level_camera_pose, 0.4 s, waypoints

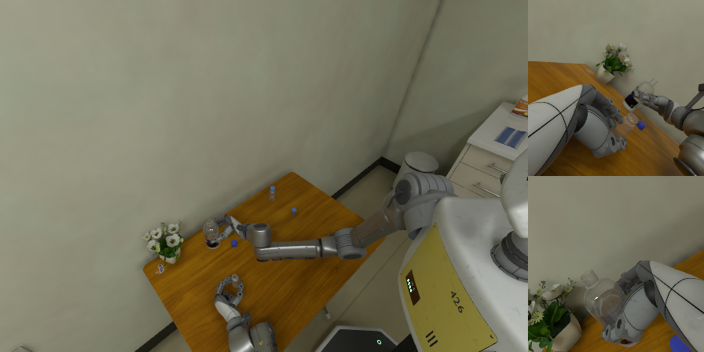R -221 936 675, -88 44 -19, -21 0 98, 55, tips 11 7 134, 24 77 135, 6 80 135, -11 77 132. L -113 979 476, 26 24 93, 96 0 -27, 23, tips 15 -29 134, 26 -67 135, 7 -67 135, -11 -45 62. Camera 1017, 0 67 74, 100 0 0
R445734419412544481479500598055t500500500i500500500m500500500r500500500 L472745369526524593596500473023t500500500i500500500m500500500r500500500

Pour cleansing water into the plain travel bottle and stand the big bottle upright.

R456720414413548489481488597040t502537494i498479494m500489497r500494499 L472737369526524593596500473008t501485496i499507498m499508497r500499499
